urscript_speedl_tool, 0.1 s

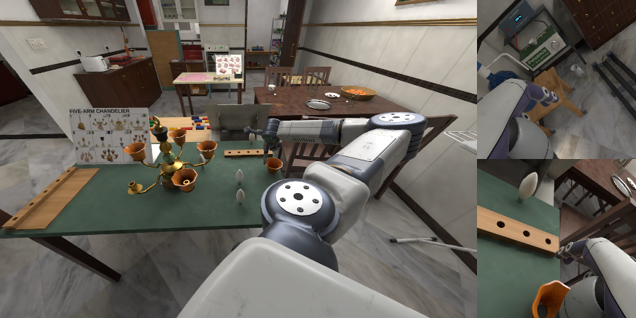R 143 490 623, 0 100 1, 30 0 95, 96, tips 15 -12 123, 24 106 124, 6 107 125, -10 40 66, -21 39 60. L -607 298 -391, -9 100 0, 99 9 5, 96, tips 15 10 124, 24 -101 126, 6 -104 125, -10 -40 66, -22 -39 59. Base. Head -63 40. Camera 1374, 0 64 77, 100 0 0

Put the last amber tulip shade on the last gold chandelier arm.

speedl(in_tool([-0.109, -0.002, 0.044, 0.08, 0.00, 0.24]), a=5) # right
rq_move(0) # right
set_thumb([0.000, 0.000, 0.000]) # right
set_index([0.000, 0.000, 0.000]) # right
set_middle([0.000, 0.000, 0.000]) # right
set_ring([0.000, 0.000, 0.000]) # right
set_little([0.000, 0.000, 0.000]) # right
speedl(in_tool([0.000, 0.000, 0.000, 0.00, 0.00, 0.00]), a=5) # left
rq_move(0) # left
set_thumb([0.000, 0.000, 0.000]) # left
set_index([0.000, 0.000, 0.000]) # left
set_middle([0.000, 0.000, 0.000]) # left
set_ring([0.000, 0.000, 0.000]) # left
set_little([0.000, 0.000, 0.000]) # left
set_base([0.000, 0.000, 0.00])
set_head([0.00, 0.00])
